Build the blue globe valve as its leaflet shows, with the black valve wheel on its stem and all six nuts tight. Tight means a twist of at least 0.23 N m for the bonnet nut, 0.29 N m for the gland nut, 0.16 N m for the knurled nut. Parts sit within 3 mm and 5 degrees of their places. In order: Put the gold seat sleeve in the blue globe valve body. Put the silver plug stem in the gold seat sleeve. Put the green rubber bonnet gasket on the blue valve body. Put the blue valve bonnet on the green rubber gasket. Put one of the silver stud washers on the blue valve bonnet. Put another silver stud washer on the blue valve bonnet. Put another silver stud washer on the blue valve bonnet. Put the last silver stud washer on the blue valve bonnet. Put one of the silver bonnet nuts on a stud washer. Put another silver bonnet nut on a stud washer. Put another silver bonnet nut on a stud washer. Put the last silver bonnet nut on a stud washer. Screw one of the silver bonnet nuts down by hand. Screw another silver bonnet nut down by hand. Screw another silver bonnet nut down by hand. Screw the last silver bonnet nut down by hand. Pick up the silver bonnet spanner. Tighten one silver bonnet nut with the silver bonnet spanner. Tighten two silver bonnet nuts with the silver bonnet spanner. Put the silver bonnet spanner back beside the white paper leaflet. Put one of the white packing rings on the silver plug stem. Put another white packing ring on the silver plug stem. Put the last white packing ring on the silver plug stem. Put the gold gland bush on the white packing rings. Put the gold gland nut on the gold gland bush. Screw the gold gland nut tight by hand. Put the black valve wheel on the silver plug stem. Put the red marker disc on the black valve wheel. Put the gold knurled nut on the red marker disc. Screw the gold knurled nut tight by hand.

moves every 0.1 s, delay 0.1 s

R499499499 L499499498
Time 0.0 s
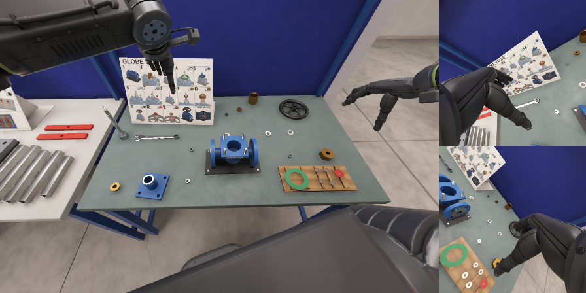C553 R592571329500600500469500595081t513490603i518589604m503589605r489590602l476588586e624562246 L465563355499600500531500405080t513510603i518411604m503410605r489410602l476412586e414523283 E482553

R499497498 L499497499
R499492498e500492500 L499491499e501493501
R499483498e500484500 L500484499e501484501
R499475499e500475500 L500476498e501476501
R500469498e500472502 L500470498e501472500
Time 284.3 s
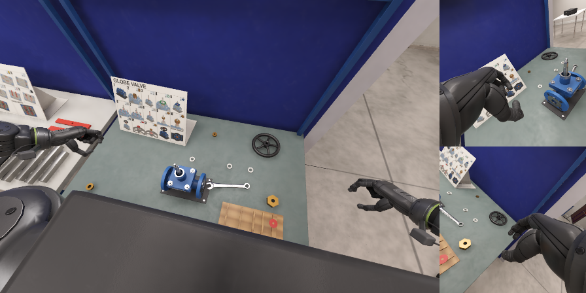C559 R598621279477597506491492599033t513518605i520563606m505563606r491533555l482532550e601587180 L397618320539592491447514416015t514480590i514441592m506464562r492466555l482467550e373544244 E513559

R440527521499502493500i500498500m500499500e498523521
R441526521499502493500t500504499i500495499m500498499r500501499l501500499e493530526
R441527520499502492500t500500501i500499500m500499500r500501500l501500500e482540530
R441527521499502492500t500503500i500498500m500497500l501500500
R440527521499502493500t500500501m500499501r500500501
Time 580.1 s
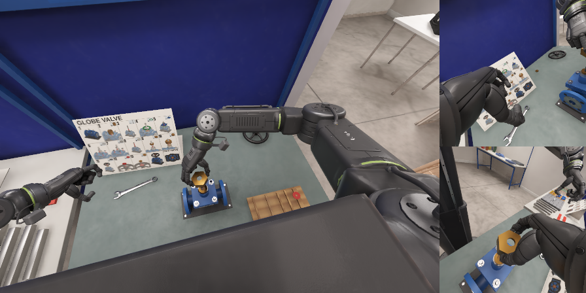C558 R483629299521592468415500447045t513510605i520567605m505567605r492535547l482535543e566581317 L409619290539592508488514402025t513487590i513434591m506464562r492467556l482467550e381567191 E487558

hold
hold
R502499499
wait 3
R503502498502500501500
R503506497503500501500
R503513497503500501500
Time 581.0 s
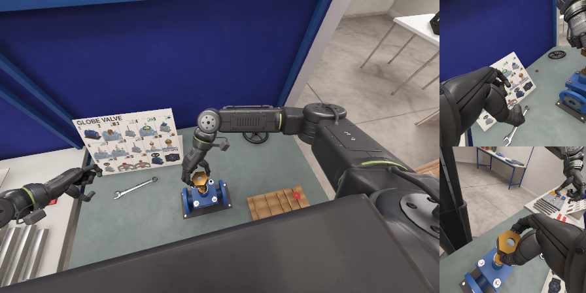C558 R484629298520593469415500447045t513510605i520567605m505567605r492535547l482535543e566581316 L409619290539592508488514402025t513487590i513434591m506464562r492467556l482467550e381566191 E487558

R502518497
R501522498
R501524499
R501524499
R502524499
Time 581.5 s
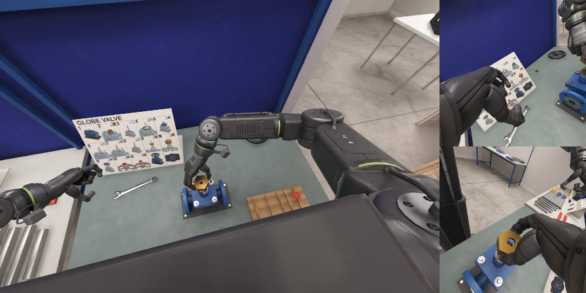C558 R484637298520594471415501447045t513510605i520567605m505567605r492535547l482535543e566584315 L409619290539592508488514402025t513487590i513434591m506464562r492467556l482467550e381566191 E487558

R501522499
R501519499
R501515499
R502512499
R502507500
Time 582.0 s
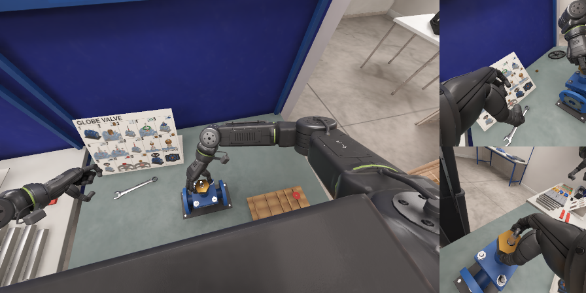C558 R484647298520594471415501447045t513510605i520567605m505567605r492535547l482535543e564589312 L409619290539592508488514402025t513487590i513434591m506464562r492467556l482467550e381566191 E487558

R501503500
hold
R501499499
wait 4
R501501499
R501502499
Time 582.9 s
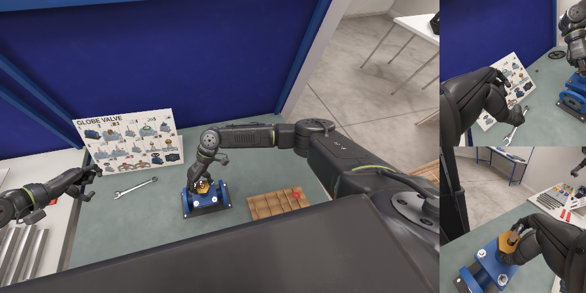C558 R484649298520594471415501447045t513510605i520567605m505567605r492535547l482535543e564590312 L409619290539592508488514402025t513487590i513434591m506464562r492467556l482467550e381566191 E487558

R501504499
R501504500
hold
Rt500516498i500493500m500489497r499501499
hold
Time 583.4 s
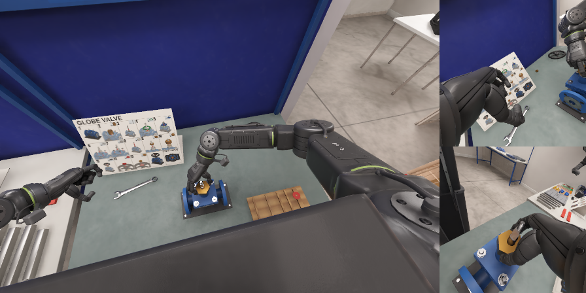C558 R484651298520594471415501447045t513510605i520567605m505567605r492535547l482535543e564590312 L409619290539592508488514402025t513487590i513434591m506464562r492467556l482467550e381566191 E487558

hold
R502500500501519500500e519498497
R504501500501539500500
R505501500500557500500
R506501499500566501500
R506501497499570501500
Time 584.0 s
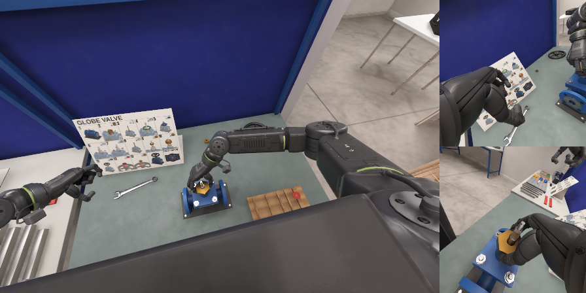C558 R484651298509594467402502481045t512510605i521567606m506567605r491536547l482535543e574590309 L409619290539592508488514402025t513487590i513434591m506464562r492467556l482467550e381566192 E487558

R505500496500571502500
R504500496500572502500
R504500497501573502500t504515498
R504500497501572501500
R504500497501567501500
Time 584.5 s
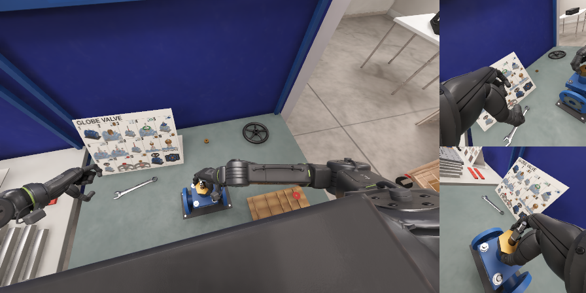C558 R484651298475594476435502576044t511511604i521567606m506568605r491536547l482535543e586606285 L409619290539592508488514402025t513487590i513434591m506464562r492467556l482467550e381566191 E487558

R503500497501551501500
R502500497501533500500t502511499i499495499m499491498e472523455
R502500498500517500500t500504500i500498500m500497500
Rt500499500i500501500m500501500
Rt500499500i500501500m500501500
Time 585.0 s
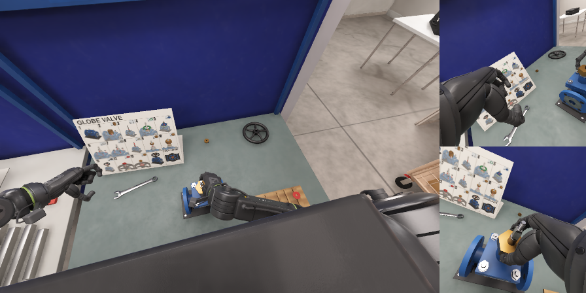C558 R484651298464593499499501600045t512510605i521567606m506568605r491536547l482535543e575620262 L409618290539592508488514402025t513487590i513434591m506464562r492467556l482467550e381566192 E487558

Rt500498500i500502500m500502500
Rt500498500i500502500m500502500
Rt500495500i500506500m500505500r500499501l500500501
Rt500496500i499505500m500504500l500499503
Ri499503500m500502500r500498505
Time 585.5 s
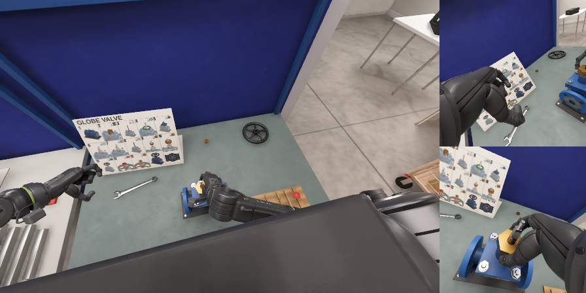C558 R484651298464593499501501600055t512506605i521573606m506573605r491535547l482535544e574621261 L409618290539592508488514402025t513487590i513434591m506464562r492467556l482467550e381566192 E487558

Rr500499504l501498503
R502500500500497500500l501499503e502499498
R501500501500478500500m499500500r500500502l501499502e515493509
R500500501500456500500
R500499502501439500500r500500502l500500502
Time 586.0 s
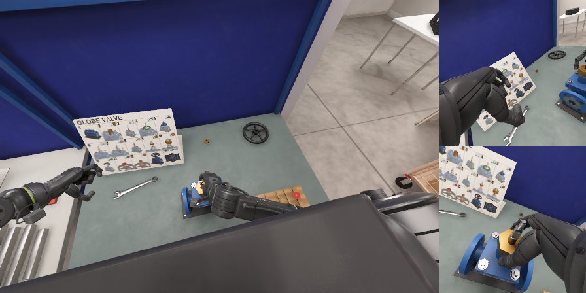C558 R484651298465594494487502599058t512504605i520575606m505574605r491534552l482533548e576620261 L409618290539592508488514402025t513487590i513434591m506464562r492467556l482467550e381566192 E487558

R501499503500431500500
R501499503500429501500r500500502
R500498504499429501500
R499497504499430501500
R499496504499430501500t500502500i500499500m500497500r500500501
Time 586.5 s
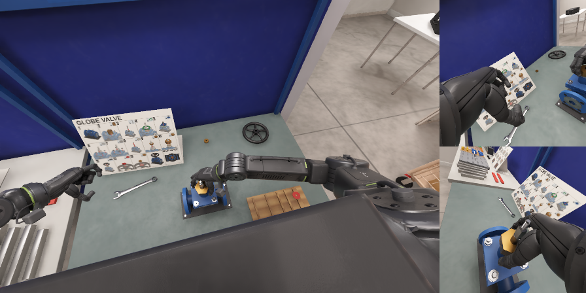C558 R484652297489594468408502538058t512504605i520575606m505574605r491534555l482533550e585603290 L409618290539592508488514402025t513487590i513434591m506464562r492467556l482467550e381566191 E487558

R498496503499431501500t500505500i500494500m500495500
R497495500498435501500i500491500m500495500
R498496499498453501500t500504500i500497500m500495500
R499497499499473501500t500504500i500501500m501500500
R501498499t501500500i500500499m501500500
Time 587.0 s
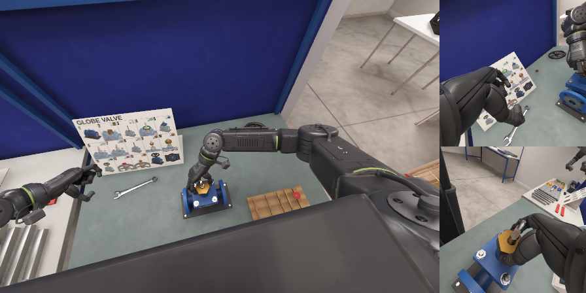C558 R484651298518594470413501451048t512508605i520569606m505569605r491534556l482533550e567593309 L409618290539592508488514402025t513487590i513434591m506464562r492467556l482467550e382566191 E487558

R502499499500499500500t500506500i499496500m500497500r500500499
R503499500500518500500t500512499i499493499m500494499r500500497l501500498
R503500500500539499500t501515498i499492499m500492498
R504500500500556500500l501500498
R505500500500566500500t501515498i499491499m499491498r500500498l501500498
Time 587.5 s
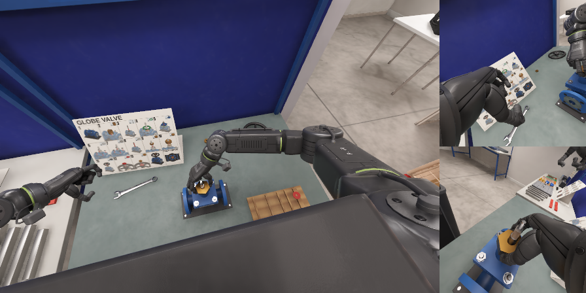C558 R484651298512594467404502472045t512510605i520567605m506568605r492534553l482533548e570593308 L409618290539592508488514402025t513487590i513434591m506464562r492467556l482467550e381566191 E487558

R505500498500569501500m499492499r500500498
R504500497500571502500r500500498l500500498
R504500496500571502500r500500498l500500498
R504499497501573502500
R504499497501572501500t504515498m500491498r500501498l500501498
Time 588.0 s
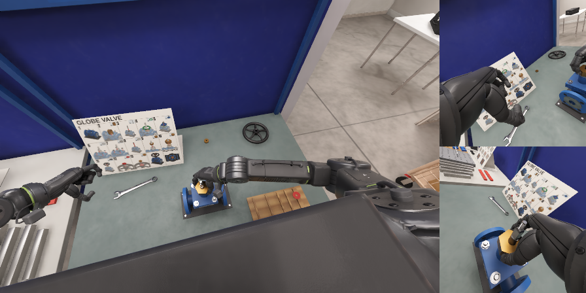C558 R484651298478594473427502569044t511511604i520567605m505569605r492534550l482533545e586603289 L409618290539592508488514402025t513487590i513434591m506464562r492467556l482467550e381566191 E487558

R503499497501568501500
R503499497501551500500e463533434
R502499498501533500500t502511499i499493499m500493499r500500499e470520450
R502499498501517500500t501504500i500498500m500498500r500499500
Rt500499500i500501500m500501500r500500501
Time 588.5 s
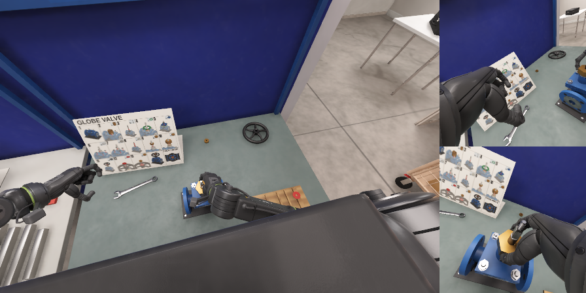C558 R484651298464593498497501600045t512511604i520567605m505568605r492534548l482534544e575621259 L409619290539592508488514402025t513487590i513434591m506464562r492467556l482467550e381566192 E487558

Rt500499500i500501500m500501500
R502500499t500498500i500502500m500502500
Rt500498500i500502500m500502500
Rt500495500i500505500m500505500r500500501l500500501
Rt500496500m500503500r500499503l500498502
Rr500499504l500499504
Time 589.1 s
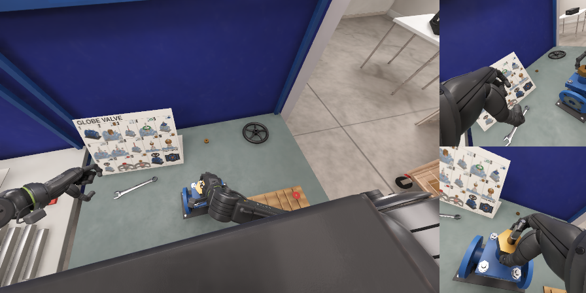C558 R484651298464593500501501600053t512507605i520572605m506573605r492534549l482534544e573622256 L409619290539592508488514402025t513487590i513434591m506464562r492467556l482467550e381566192 E487558

hold
R501499500500496500500r500501503
R501499501500478500500t501500500r500500502l500500501
R500500502500456499500l500500501
R500500503500439500500r500500501l500500501
